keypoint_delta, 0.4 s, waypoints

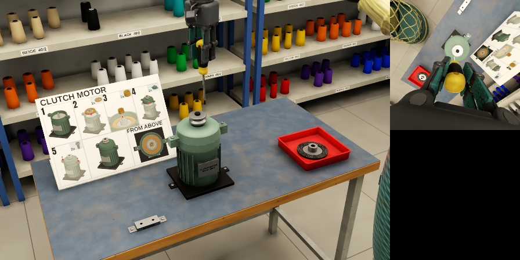R 7 447 1160, -1 100 1, -76 -1 65, 31. Base. Camera 882, -2 52 86, 100 3 0

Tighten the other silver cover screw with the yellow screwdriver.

R553504522483499536518500464 B500500500
